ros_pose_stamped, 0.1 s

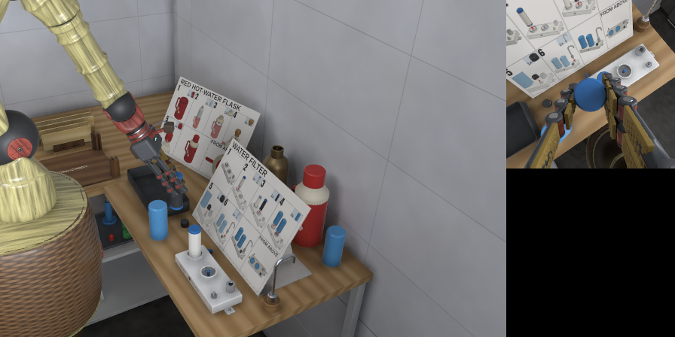R 432 36 271, 48 -20 -85, -39 -92 0, 33. Camera 85 -1185 1156, 36 76 -55, 92 -39 5
pose: {position: {x: 0.4315, y: 0.0357, z: 0.2706}, orientation: {x: 0.944, y: -0.189, z: 0.265, w: 0.055}}
gripper: {position: 0.0335}

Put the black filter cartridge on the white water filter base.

pose: {position: {x: 0.4267, y: -0.0217, z: 0.2663}, orientation: {x: 0.932, y: -0.237, z: 0.263, w: 0.073}}
gripper: {position: 0.0239}
